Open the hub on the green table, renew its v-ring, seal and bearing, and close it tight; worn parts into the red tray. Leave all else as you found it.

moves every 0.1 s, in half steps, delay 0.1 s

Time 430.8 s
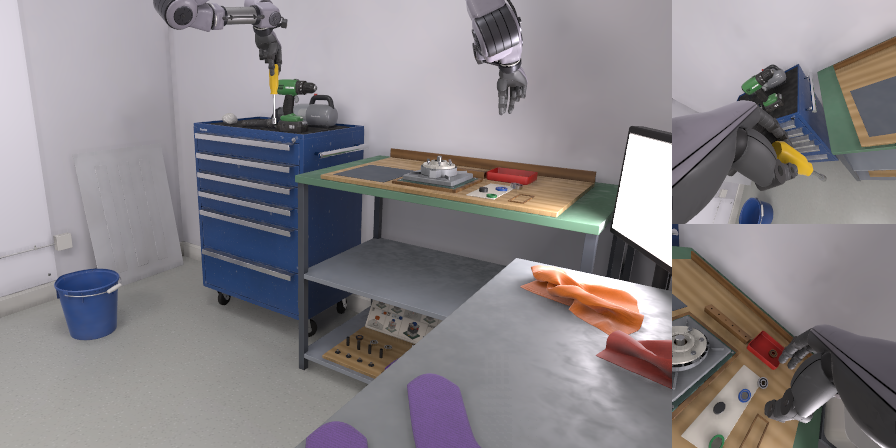C517 R635530667500600500551500586057t515510625i524583625m505583625r489540566l473538560e593480570 L452505721500600500481500402021t515472624i522437625m505436625r488457556l472460551e395464633

B489491427
B489491425
B488490420
B488490419
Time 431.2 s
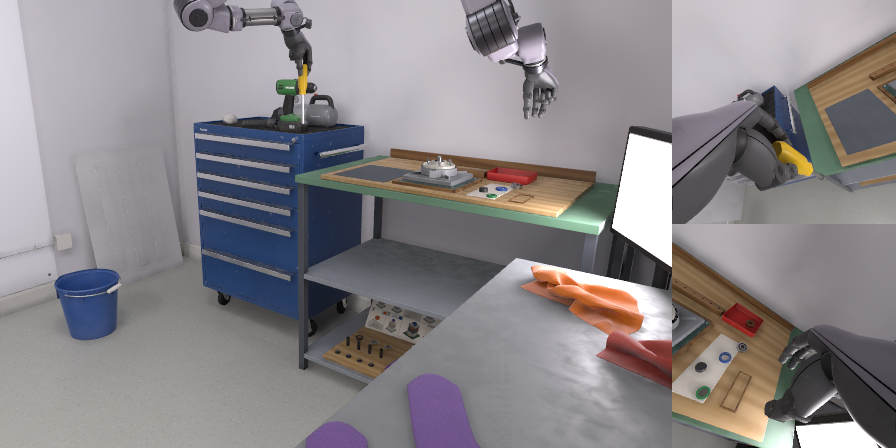C517 R645530633500600500568500573057t515510625i524583625m505583625r489540566l473538560e584479547 L477505725500600500460500408021t515472624i522437625m505436625r488457556l472460551e404464651

B488490416
B487490415
B487489415
B487489417
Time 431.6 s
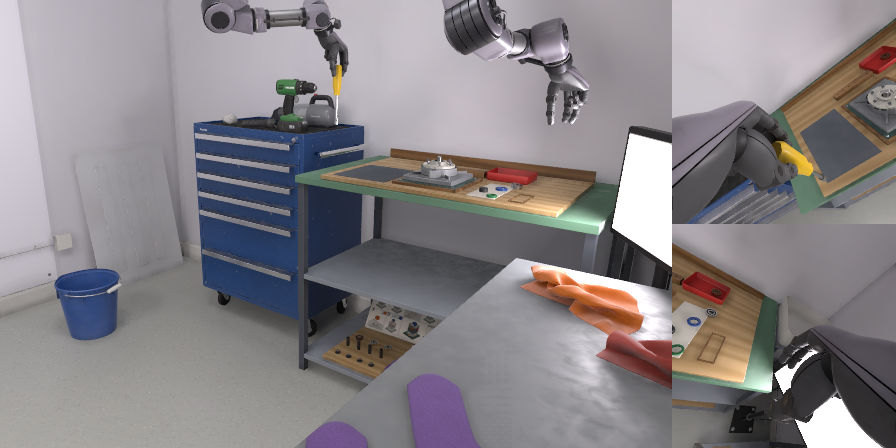C517 R647530593500600500584500554057t515510625i524583625m505583625r489540566l473538560e567479524 L507505722500600500439500421021t515472624i522437625m505436625r488457556l472460551e417464668

B488490417
B488491420
B489491424
B490491429
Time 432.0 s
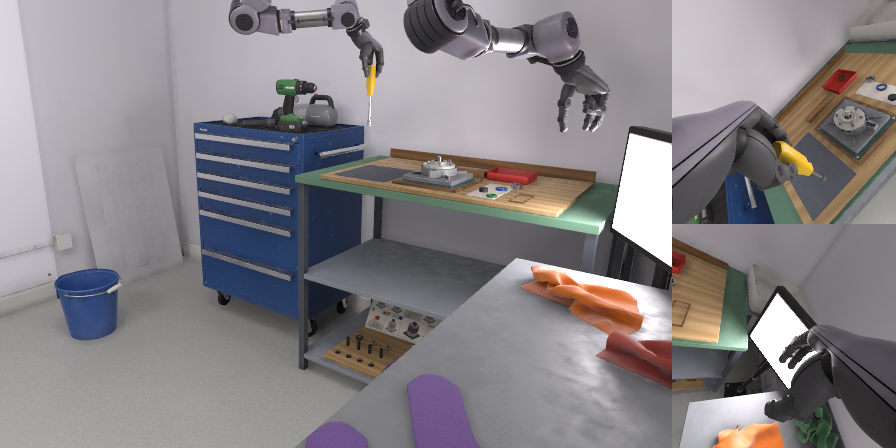C517 R640530553500600501595500532057t515510625i524583625m505583625r489540566l473538560e545479505 L535505712500600500422500438021t515472624i522437625m505436625r488457556l472460551e435464682

B490492433
B491492438
B492493446
B493494453
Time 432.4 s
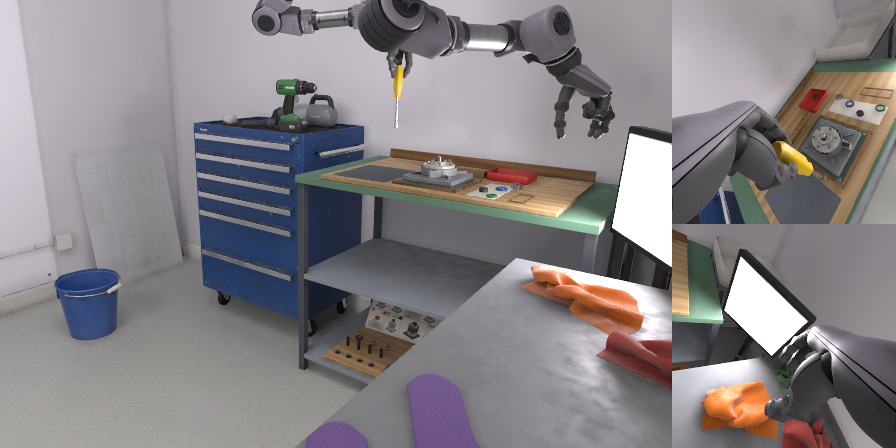C517 R626531523500600500599500513057t515510625i524583625m505583625r489540566l473538560e524479495 L556505699500600500411500454021t515472624i522437625m505436625r488457556l472460551e452464689

B494495460
B495496467
B497497476
B498498485
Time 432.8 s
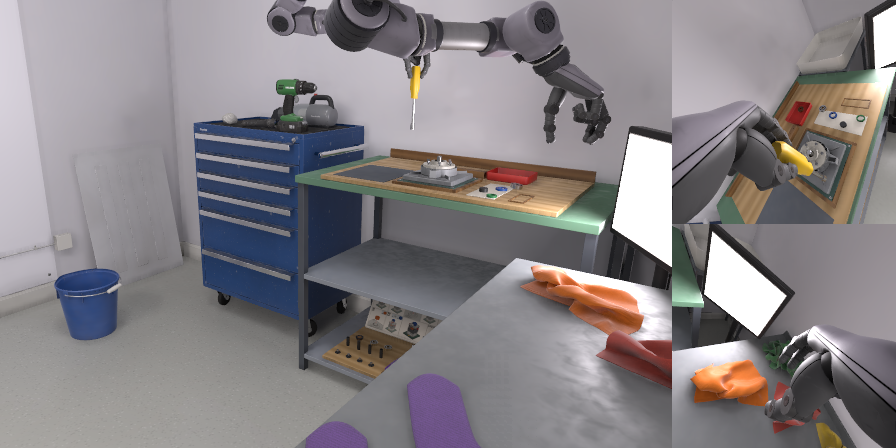C517 R615530505500600500600500500057t515510625i524583625m505583625r489540566l473538560e511480490 L567505690500600500406500466021t515472624i522437625m505436625r488457556l472460551e463464693

B499499493
hold
hold
L525518528500508500500
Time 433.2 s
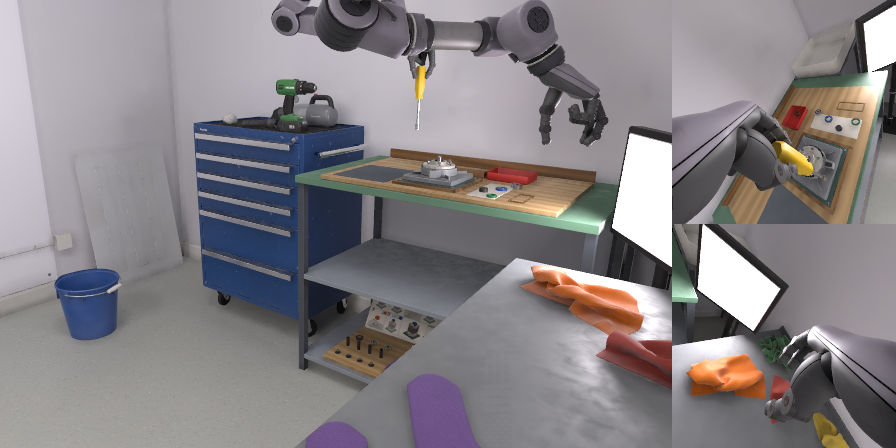C517 R612531502500600500600500497057t515510625i524583625m505583625r489540566l473538560e507480490 L569505687500600500405500468021t515472624i522437625m505436625r488457556l472460551e465464693

L548536554500516500500
L559544570500520500500
L556550562500520500500
L541568546501514498500
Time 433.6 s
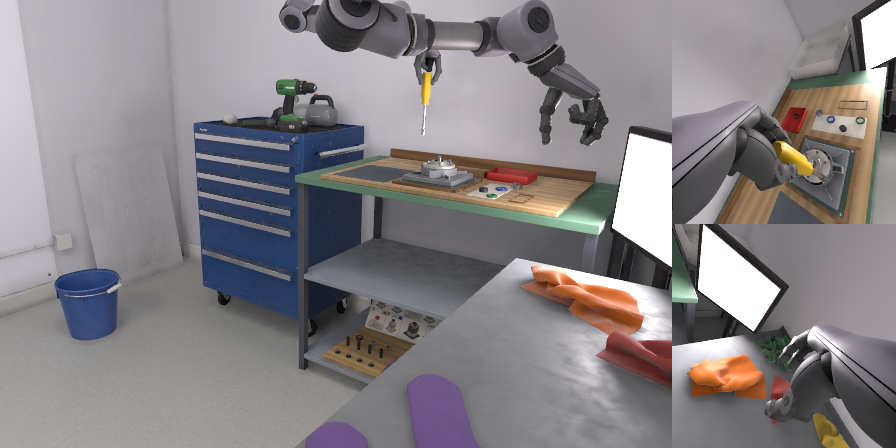C517 R613531502500600500600500497057t515510625i524583625m505583625r489540566l473538560e508480490 L577512696500600500403499478021t515472624i522437625m505436625r488457556l472460551e472461701

L522580525
L508566508
L504538502
L502514501
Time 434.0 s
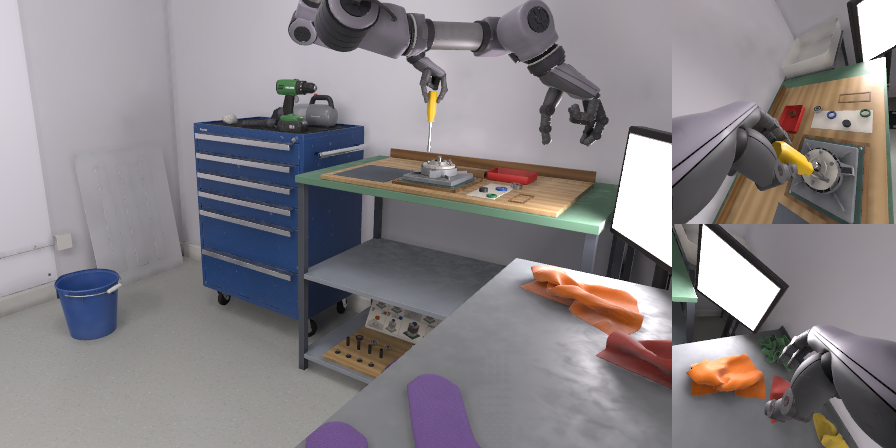C517 R613530501500600500600500497057t515510625i524583625m505583625r489540566l473538560e507480490 L583526703500600499401500484021t515472624i522437625m505436625r488457556l472460551e478471692

Lt505462484m500518492
hold
hold
hold
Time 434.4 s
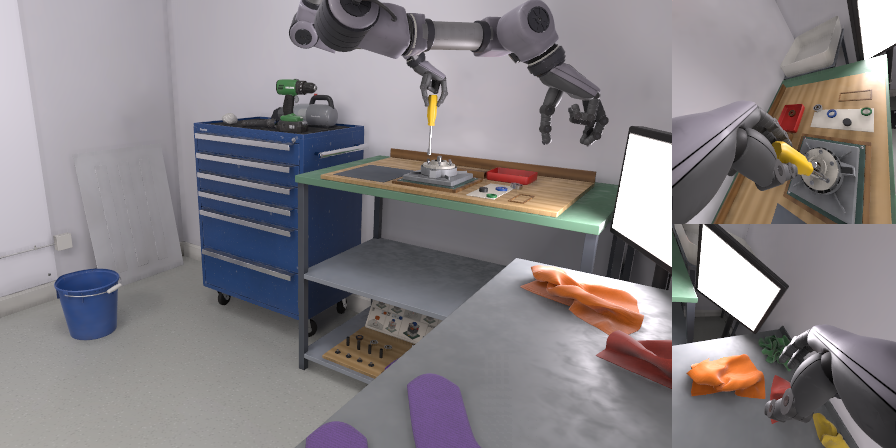C517 R613531502500600500600500497057t515510625i524583625m505583625r489540566l473538560e508480490 L583528703500600500401500484021t514472624i522437625m505436625r488457556l472460551e478473690

L500502500501544503500
L502506501501586503500
L502504505499604502500
L501504503499604502500
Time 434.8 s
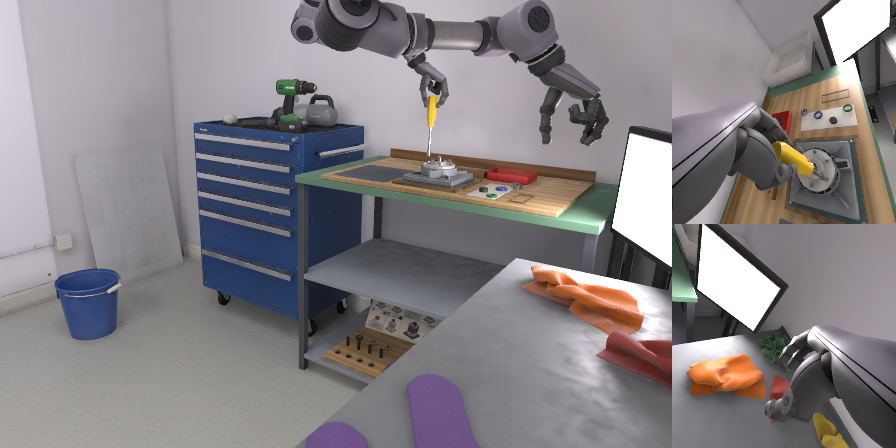C517 R613531502500600500600500497057t515510625i524583625m505583625r489540566l473538560e508480490 L583529703499600501401499514021t514473624i522437625m505436625r488457556l472460551e480468698

L499502502498604499500
L500502500498606499500
L500502500498608499500
L501502498497608501500
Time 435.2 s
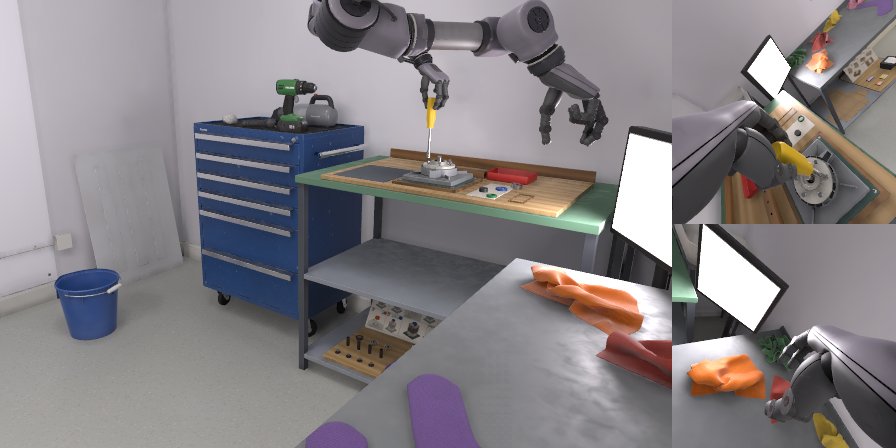C517 R613531502500600500600500497057t515510625i524583625m505583625r489540566l473538560e507480490 L583530703499600502438498579021t514473624i522437625m505436625r488457556l472460551e493465705

L500502500499606502500
L500500500499600502500
L500498500499564502500
hold
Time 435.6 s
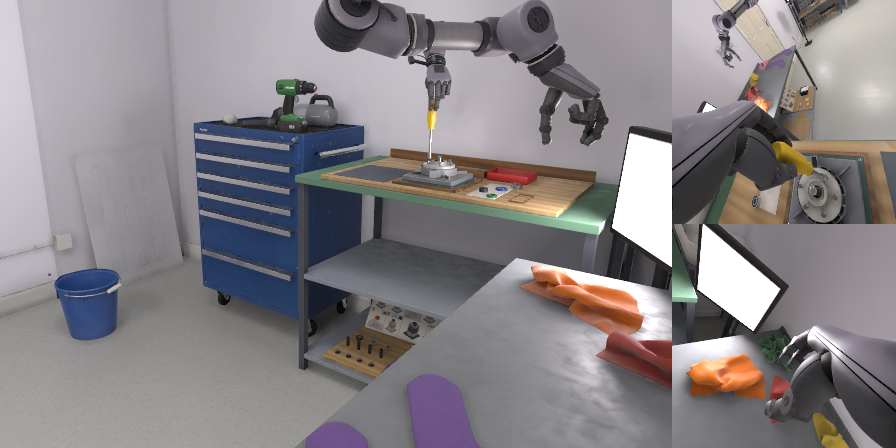C517 R613530502500600500600500497057t515510625i524583625m505583625r489540566l473538560e507480490 L583531703502600501509499600021t514473624i522437625m505436625r488457556l472460551e515473696

L499498502501506503500
Lt507462484i498523490
hold
hold
